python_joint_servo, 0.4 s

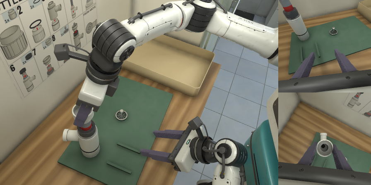R joints 98 14 -84 75 79 -89 -122, 598 -43 221, 34 1 -94, 4 -100 0, 53. L joints 33 9 -75 124 -7 -94 -124, 402 -79 67, 71 -30 -64, -39 -92 0, 70. Torso joints 388. Base. Camera 423 278 711, 7 -65 -75, -98 -18 7
right.servo_j([1.719, 0.246, -1.464, 1.304, 1.376, -1.562, -2.132])
right.gripper.move(0.053)
left.servo_j([0.573, 0.157, -1.312, 2.157, -0.129, -1.640, -2.157])
left.gripper.move(0.070)
torso.move(0.388)
base.move(0.000, 0.000, 0.000)

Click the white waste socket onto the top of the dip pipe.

right.servo_j([1.704, 0.249, -1.470, 1.316, 1.363, -1.550, -2.123])
right.gripper.move(0.043)
